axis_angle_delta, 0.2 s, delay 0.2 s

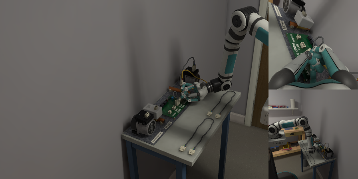R 636 -36 72, 72 67 -18, 62 -74 -25, 40, tips 0 29 97, -4 0 133, 16 22 108, -16 22 108, 14 6 117. Base. Camera -16 1241 1010, 52 -68 -52, -82 -56 -9

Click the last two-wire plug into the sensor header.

position: 0.0 0.0 0.0; gripper: 3.9; thumb: 0.0 -0.1 0.3; index: 1.2 -0.2 0.9; middle: 0.0 0.0 0.1; ring: 0.0 0.0 0.1; little: -0.9 -0.4 1.1
base: 0.0 0.0 0.0
